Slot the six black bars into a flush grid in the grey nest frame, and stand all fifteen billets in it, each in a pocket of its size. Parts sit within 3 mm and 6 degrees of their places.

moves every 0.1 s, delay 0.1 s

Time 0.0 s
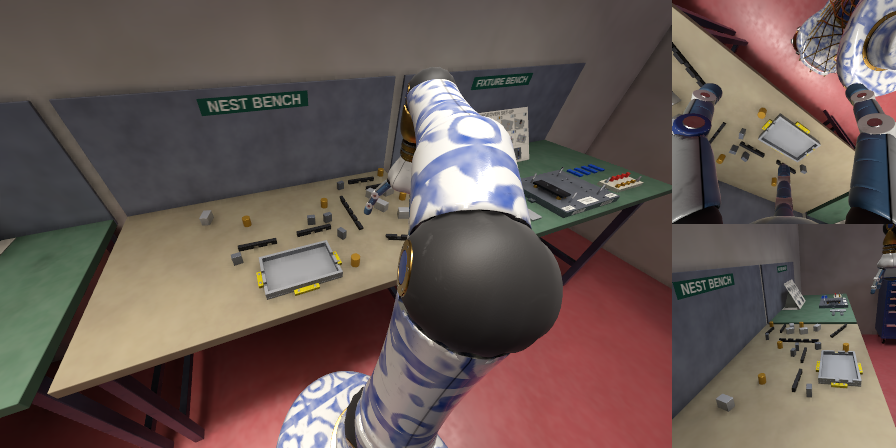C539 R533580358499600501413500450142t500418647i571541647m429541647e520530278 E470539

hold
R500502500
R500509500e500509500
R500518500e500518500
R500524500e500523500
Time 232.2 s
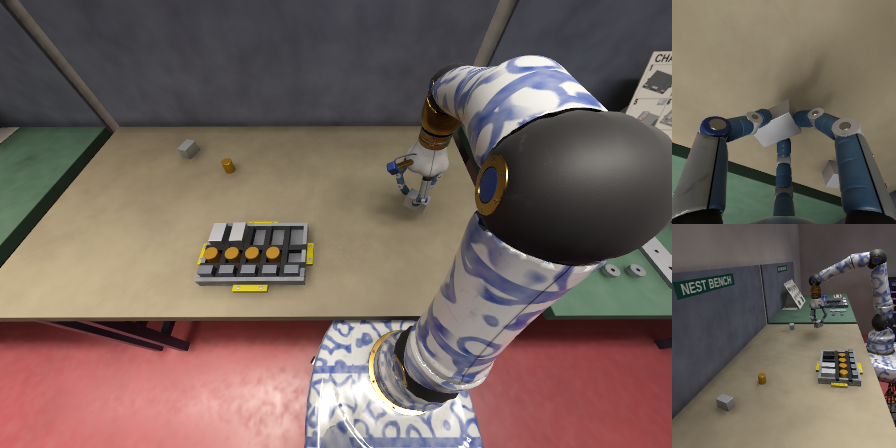C555 R539609355500600496514504599031t500475646i518511645m478512646e534526279 E500555

R439496490497518501500
R439498489497518501500
R439498490497518501500
R439499490497518502500
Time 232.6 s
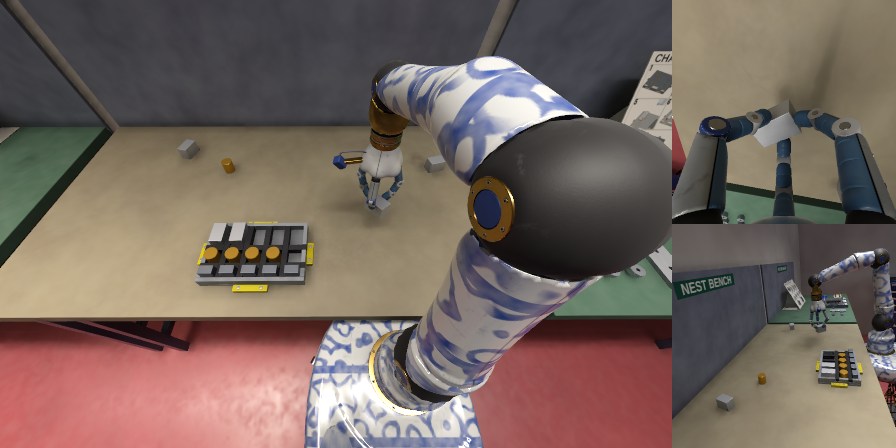C555 R513608350498600492540508591031t500475646i518511645m478512646e531526278 E500555

R440500490497518502500
R440500490497518502500
R440501490498518502500
R439502490498518503500i495496498
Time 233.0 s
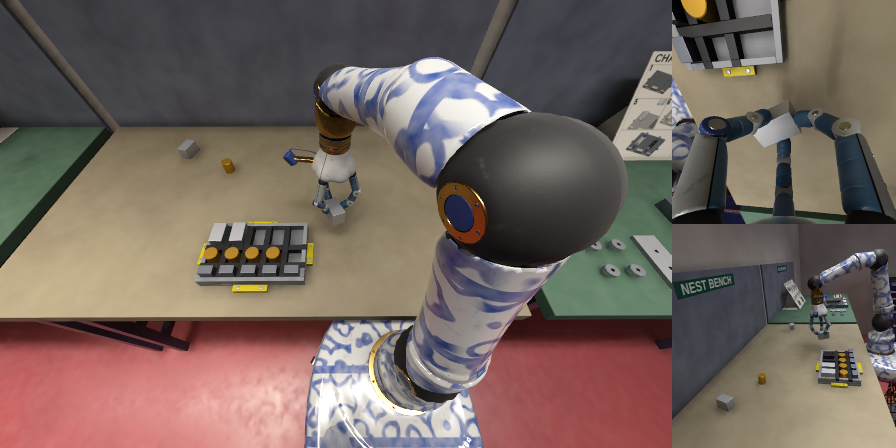C555 R488608346494599490562512578031t500475646i518511645m478512646e525527281 E500555

R439503490498518503500
R440505490498517503500
R442506490498517503500
R450507492498515503500
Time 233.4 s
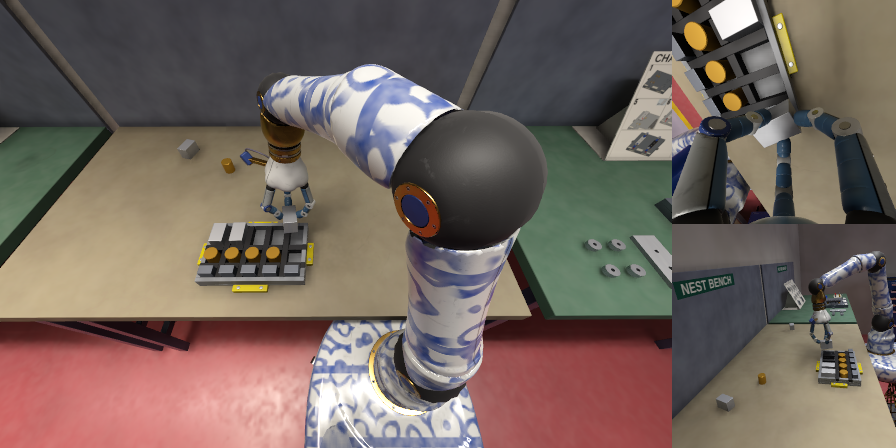C555 R463610341489599489579516559032t500475646i519510645m479512646e517529285 E500555

R461507494499511503500
R472507496500507502500t500510496m510489494
R480508497500504501500
R488507498
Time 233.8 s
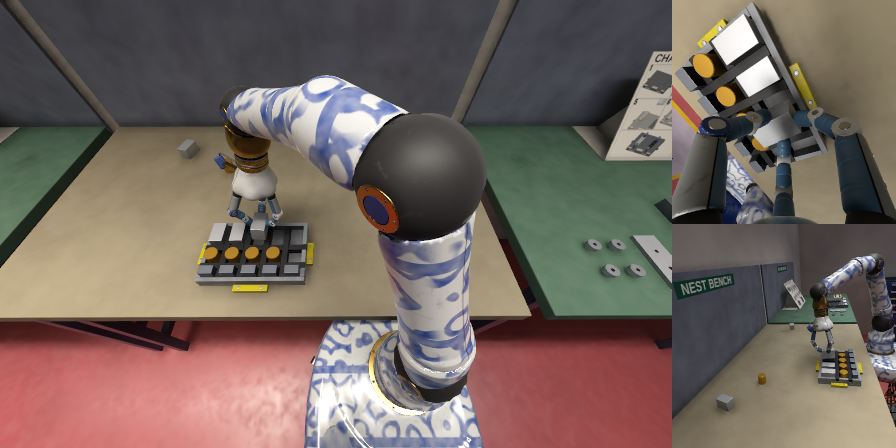C555 R449614339486598489585518549031t500475646i519510645m478512646e512532288 E500555

R495504499
hold
hold
hold
hold
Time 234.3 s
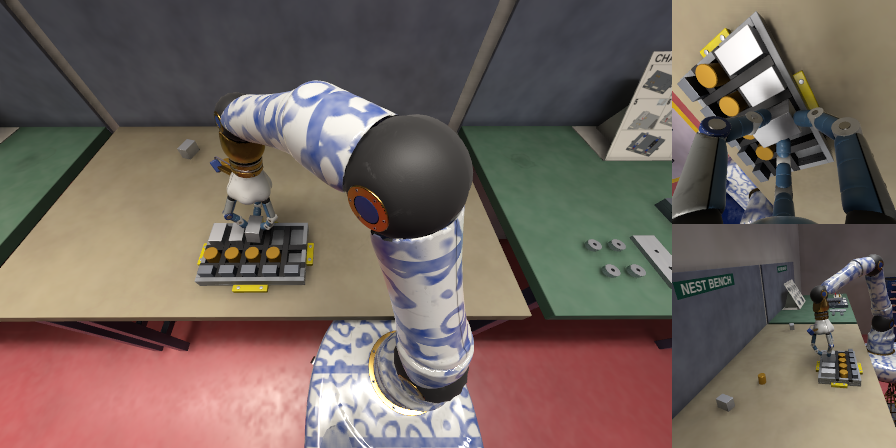C555 R448615339485598489585518549031t500475646i519510645m478512646e511532288 E500555

hold
R501501501500499502500i496497498
R502503502500498503500
R502503501
R501503500
